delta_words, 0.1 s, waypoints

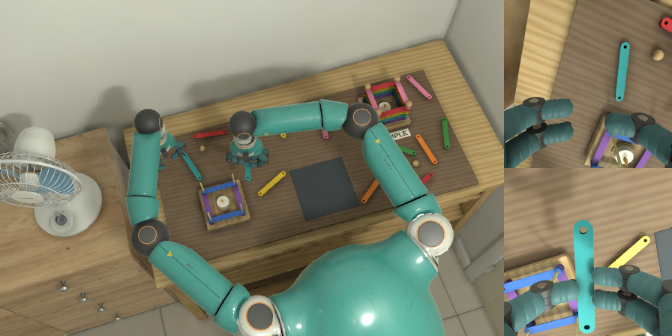R -107 1453 687, 0 100 1, 100 0 1, 10, tips 0 -16 129, 12 11 131, -12 11 131. L -348 1436 690, 1 100 -1, 85 0 52, 26, tips 0 23 129, 12 -21 130, -12 -20 130. Base. Camera 1585, -6 91 42, 100 7 0

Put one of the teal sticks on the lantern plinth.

R left 11 up 5 near 45 ccw 11 close 10t500503498i500499499m500496498 L left 17 up 2 away 12 ccw 1 open 1t500500501i500499501m500499501 B500500500
